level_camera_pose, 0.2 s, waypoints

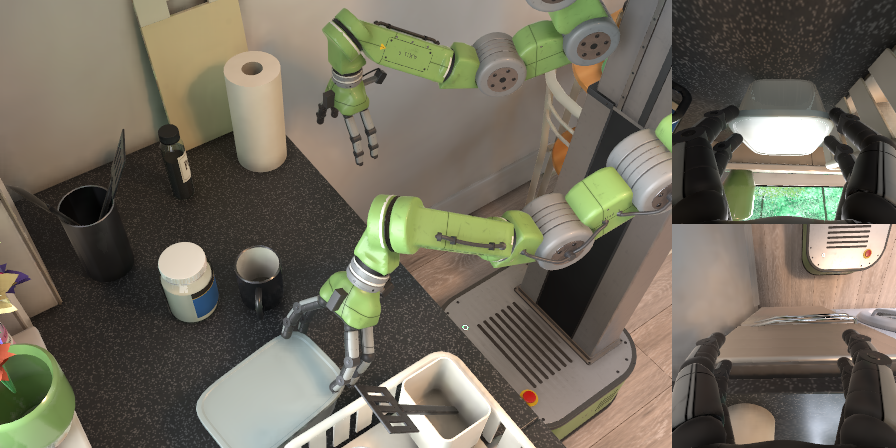R 19 1030 1088, 0 100 0, 55 0 -83, 126, tips 18 -74 147, 18 74 147, -18 74 147, -18 -74 147. L -29 968 534, -44 82 -37, 64 0 -77, 100, tips 19 58 147, 18 -58 146, -18 -59 147, -18 58 147. Camera 1056, 0 77 63, 100 0 0
R505758522500600500555500417126t500500500i500500500m500500500r500500500 L493742383456582463564500423100t500500500i500500500m500500500r500500500

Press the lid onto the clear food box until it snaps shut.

R505757522500600500555500417126 L482736375456582463564500423100t500501501m500501500
